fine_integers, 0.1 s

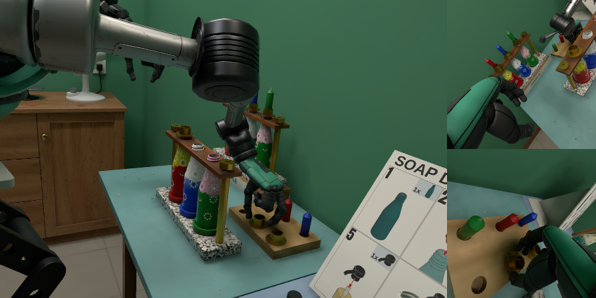R 532 -262 45, -18 -7 -98, 34 -94 1, 38, tips 15 20 125, 24 74 125, 7 73 125, -10 40 66, -21 39 60. L 477 170 306, 1 0 -100, -77 64 -1, 39, tips 15 -20 125, 24 -74 125, 6 -74 125, -10 -41 66, -22 -39 59. Base. Camera -54 -694 435, 68 67 -31, 72 -69 9
53154,-26222,4494,30386,5335,-3022,3837,1524,2011,12455,2391,7356,12513,676,7341,12524,-996,4039,6600,-2150,3897,5985,47702,16975,30603,-13284,28309,-57,3915,1485,-1974,12463,2395,-7398,12537,588,-7378,12543,-977,-4061,6603,-2150,-3946,5939,0,0,0

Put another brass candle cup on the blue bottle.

53122,-26218,4508,30387,5339,-3016,3516,1524,2311,12455,2391,7156,12513,676,7041,12524,-999,4040,6599,-2131,3903,5946,47699,16977,30608,-13284,28309,-59,3907,1451,-1916,12462,2402,-7407,12561,559,-7373,12542,-978,-4062,6617,-2127,-3944,5908,-3,1,3
